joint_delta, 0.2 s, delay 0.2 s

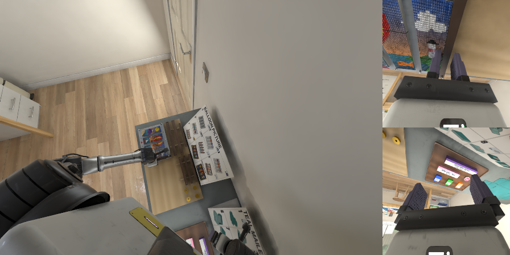R joints -48 -5 0 142 0 -106 1, 74 -210 1077, -20 7 -98, -7 -100 -6, 94. L joints -18 39 -37 96 20 -58 -1, 183 305 863, 0 0 -100, -63 -77 0, 24. Torso joints 671. Base. Camera 207 31 1795, 30 20 -93, 56 -83 0

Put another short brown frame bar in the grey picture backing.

R501501501500501499500500 L545523435575496435402500 B500500500
